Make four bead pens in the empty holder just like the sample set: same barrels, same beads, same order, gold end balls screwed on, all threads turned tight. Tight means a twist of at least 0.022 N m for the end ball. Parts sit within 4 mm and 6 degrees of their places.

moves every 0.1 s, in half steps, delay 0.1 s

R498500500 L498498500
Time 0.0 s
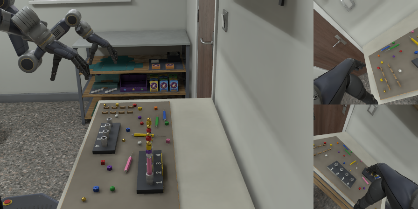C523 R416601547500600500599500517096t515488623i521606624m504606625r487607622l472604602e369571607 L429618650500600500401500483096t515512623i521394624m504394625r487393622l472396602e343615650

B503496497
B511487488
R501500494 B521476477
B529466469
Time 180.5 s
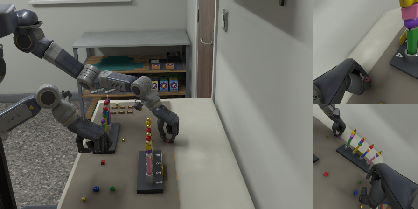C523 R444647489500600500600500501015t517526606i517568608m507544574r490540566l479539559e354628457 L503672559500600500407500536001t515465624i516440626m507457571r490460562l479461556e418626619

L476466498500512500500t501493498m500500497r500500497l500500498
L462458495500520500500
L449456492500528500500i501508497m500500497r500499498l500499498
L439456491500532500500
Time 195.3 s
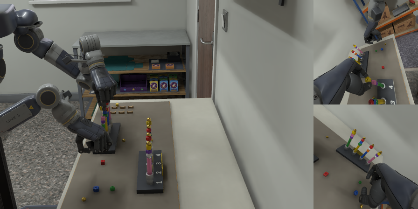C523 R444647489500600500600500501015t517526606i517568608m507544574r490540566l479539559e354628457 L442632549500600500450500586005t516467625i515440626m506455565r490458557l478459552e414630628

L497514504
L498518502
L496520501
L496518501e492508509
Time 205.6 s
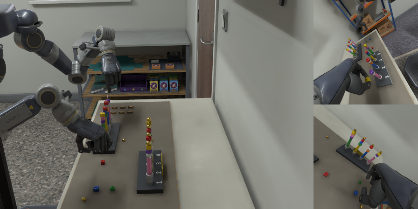C523 R444647490500600500600500501015t517526606i517568608m507544574r490540566l479539559e354628457 L442631597500600501482499598002t515466624i516441625m507456564r490458558l478459552e400630661

L498488465498526500500
L498496477500518500500
L498502487500508500500
hold
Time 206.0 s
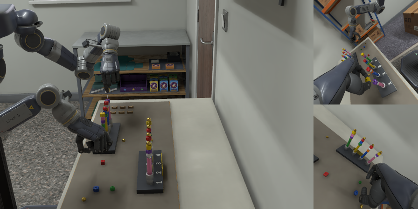C523 R444647490500600500600500501015t517526606i517568608m507544574r490540566l479539559e354628457 L442629590500600501499499600002t515466624i516441625m507456564r490458558l478459552e405627658

L498500502498500500500
hold
hold
hold
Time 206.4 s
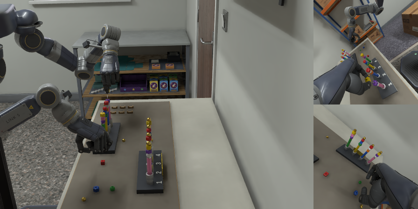C523 R444647490500600500600500501015t517526606i517568608m507544574r490540566l479539559e354628457 L442630590500600500499500600002t515466624i516441625m507456564r490458558l478459552e405627658

hold
L498502502
L495506503
L495508503
L495510503
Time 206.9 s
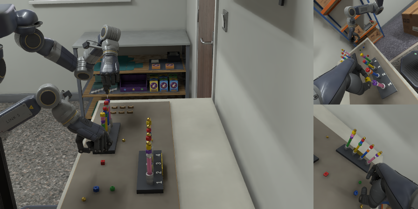C523 R444647490500600500600500501015t517526606i517568608m507544574r490540566l479539559e354628457 L441631590500600500499500600002t515466624i516441625m507456564r490458558l478459552e404628658

L495514503
L495516503
L495520503
L498522502
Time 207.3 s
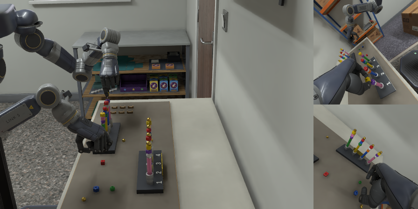C523 R444647490500600500600500501015t517526606i517568608m507544574r490540566l479539559e354628457 L441635590500600500499500600002t515466624i516441625m507456564r490458558l478459552e401631658

L498518502
L498512502
L498506502
hold
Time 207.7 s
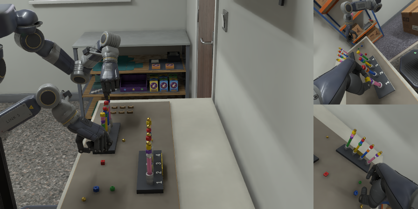C523 R444647490500600500600500501015t517526606i517568608m507544574r490540566l479539559e354628457 L441638590500600500499500600002t515466624i516441625m507456564r490458558l478459552e399633658

hold
Lt501494499i501505499r500499499
Lt500498500i500502500r500500499
Lt500501500i500499500r500501500
Lt500502500i500498500r500500501
Lt500503499i500497499
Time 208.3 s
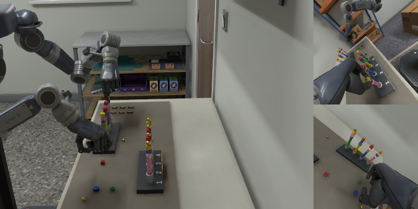C523 R444647490500600500600500501015t517526606i517568608m507544574r490540566l479539559e354628457 L441638590500600500499500600005t515467625i516439626m507456564r490459558l478459552e399633658

Lt500504500i499496500
Lt500506500i499494500m500501504r500501503l500501502
Lm500500504r500502504l501503503
Lm500500504r500502504l501503504
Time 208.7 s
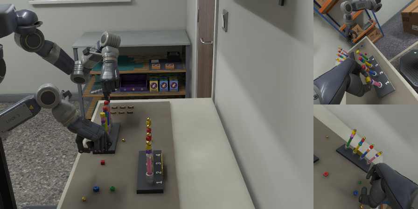C523 R444647490500600500600500501015t517526606i517568608m507544574r490540566l479539559e354628457 L441638590500600500499500600012t515472624i515434626m507456567r490459561l478460554e399633658

Lr500501503l501502503
Lm499500502r500500502
Lm499500502r500500502l500500502
Lr500500502
Lm500500502
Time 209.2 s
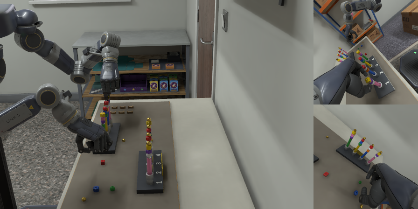C523 R444647490500600500600500501015t517526606i517568608m507544574r490540566l479539559e354628457 L441638590500600500499500600014t515473624i515432626m506456570r490460564l479462558e399633658

Lm500500502r500499502l500499501
L498492502m500500502
L498484502m500500502l500499501
L498476500m500500502
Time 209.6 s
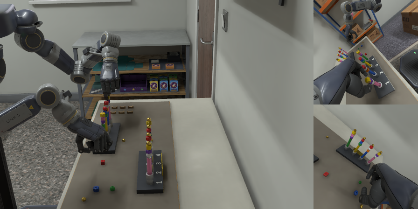C523 R444647490500600500600500501015t517526606i517568608m507544574r490540566l479539559e354628457 L441637591500600500499500600014t515473624i515432626m506457572r490460566l479461559e400632658

L498472500m500500502
L498474502
L498480502
hold
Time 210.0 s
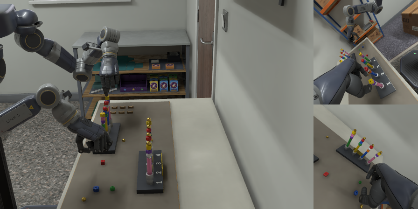C523 R444647490500600500600500501015t517526606i517568608m507544574r490540566l479539559e354628457 L441631590500600500499500600014t515473624i515432626m506457574r490459566l479461559e403629658

hold
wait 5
Lt500501500i500499500
Lt500509502i500489502
Lt500523502i500476501
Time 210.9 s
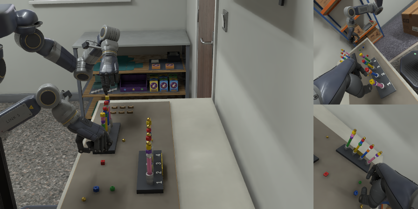C523 R444647490500600500600500501015t517526606i517568608m507544574r490540566l479539559e354628457 L441631590500600500499500600015t515474624i515432626m506457574r490459566l479461559e403629658

Lt500531500i500467498
Lt500530497i500473497
hold
hold
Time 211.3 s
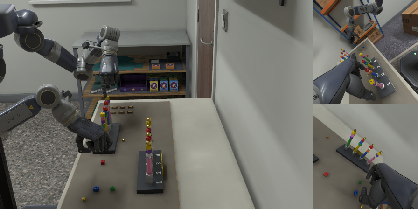C523 R444647490500600500600500501015t517526606i517568608m507544574r490540566l479539559e354628457 L441631590500600500499500600065t515506625i515397625m506457574r490459566l479461559e403629658

hold
hold
L504504499500498500500t500489501i500507501
L511510494500496500500t500484501i500512501
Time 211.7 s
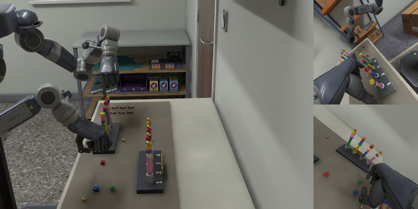C523 R444647490500600500600500501015t517526606i517568608m507544574r490540566l479539559e354628457 L441631590500600500499500600068t515510624i515398625m506457574r490459566l479461559e403629658

L521518488500492500500t500486499i500512500
L530526481500490498500t500490494i500506499
L541534475500486498500t501489487i500508489
L546538472500484500500t501489484i501512482
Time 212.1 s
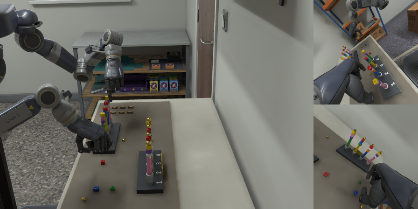C523 R444647490500600500600500501015t517526606i517568608m507544574r490540566l479539559e354628457 L448637586500600500491500600042t515492619i515412624m506457574r490459566l479461559e404630655

L548540470500484500500t501490487i501511483e509502483
L548542470500484498500t501488493i501509491e509500483
L548540472500484498500t501490498i501510498
L548540472498484500500t501496500i501505500
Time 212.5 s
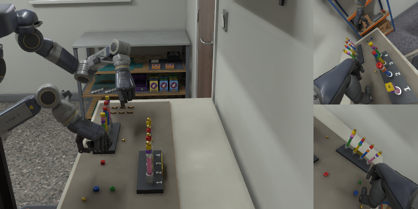C523 R444647490500600500600500501015t517526606i517568608m507544574r490540566l479539559e354628457 L459646579500600501479499598021t517478606i516427608m506457574r490459566l479461559e407630651

L548542470498482498500i501505500
L548540470500482498500t500501500i501503500
L546540470500484498500i500503500
L548540470498484498500t500497500i500502500
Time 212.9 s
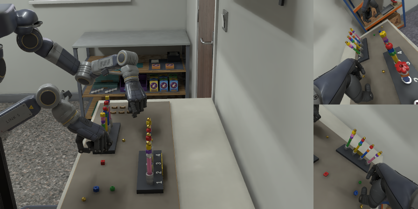C523 R444647490500600500600500501015t517526606i517568608m507544574r490540566l479539559e354628457 L470656572499600501467499594017t517477607i518432608m506457574r490459566l479461559e410630645

L548540470498482498500t500499499i500502499r500500499
L548538472500482498500t500497499i501504499m500500498r500500497l500500498
L546538474500484498500t500500499i500501500m500500501r500501500l501500500
L541538475498486498500t500497499i500502499m500500499r500500499l500500499
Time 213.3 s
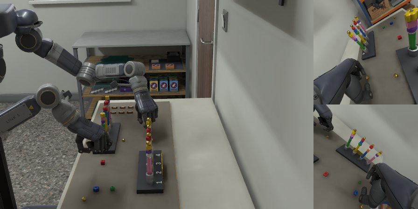C523 R444647490500600500600500501015t517526606i517568608m507544574r490540566l479539559e354628457 L481665566499600501455499589013t517474606i518435607m506457573r490460565l479461558e413629637

L530534481498490498500t500499501i499498501m500500501r500500501l500500501
L520528490498492500500t500499501l500500501
L511520496r500500501
L502512498
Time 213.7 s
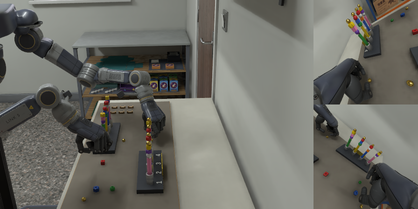C523 R444647489500600500600500501015t517526606i517568608m507544574r490540566l479539559e354628457 L487672563499600500450500586013t517473606i517433608m506457574r490460566l479461559e415629633

L498504500500500498500
hold
hold
hold
L498504502
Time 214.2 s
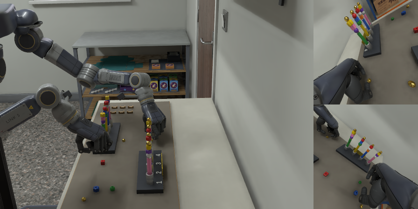C523 R444647489500600500600500501015t517526606i517568608m507544574r490540566l479539559e354628457 L487673562500600500450500586013t517473607i517433608m506457574r490460566l479461560e414629633

L498512502
L498520502
L497522504e500502502
L498518502
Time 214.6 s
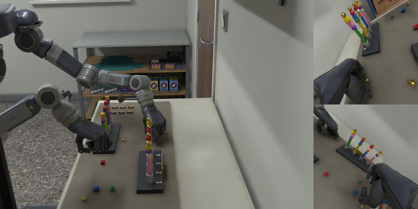C523 R444647489500600500600500501015t517526606i517568608m507544574r490540566l479539559e354628457 L486677562500600500450500587013t517473607i517433608m506457574r490460566l479461560e414630633

L500512502
L498506502
hold
hold
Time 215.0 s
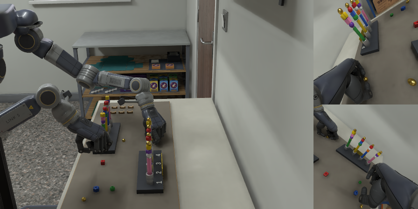C523 R444647489500600500600500501015t517526606i517568608m507544574r490540566l479539559e354628457 L487678563500600500450500587013t517473607i517433608m506457574r490460566l479461560e414630632

Lt501495500i501505500
hold
hold
Li500505501
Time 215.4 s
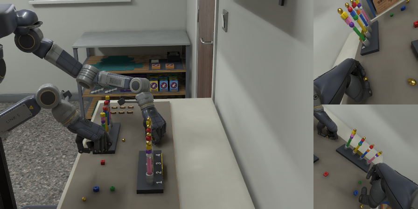C523 R444647489500600500600500501015t517526606i517568608m507544574r490540566l479539559e354628457 L487678563500600500450500586007t518469607i518437607m506457574r490460566l479461560e414630632

Lt500498500
Li500505500
Lt500497500i501505500
Lt500497500i501505500
